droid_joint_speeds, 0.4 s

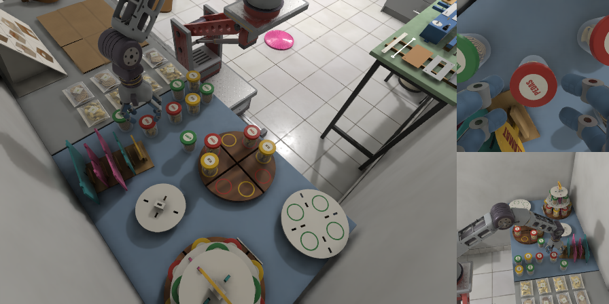R joints 79 57 72 0 50 -136, 380 -685 887, 1 -1 -100, 55 84 0, 53, tips 19 -34 146, 18 34 146, -18 34 146, -18 -35 146. Torso joints 471. Base. Camera 914 -846 1543, -33 37 -87, 67 74 7

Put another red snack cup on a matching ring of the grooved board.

[0.00, 0.10, -0.01, 0.00, -0.09, 0.00, 0.58, 0.000, 0.000, 0.000, 0.000, 0.000, 0.000, 0.000, 0.000, 0.000, 0.000, 0.000, 0.000, 0.000, 0.000, 0.000, 0.000]
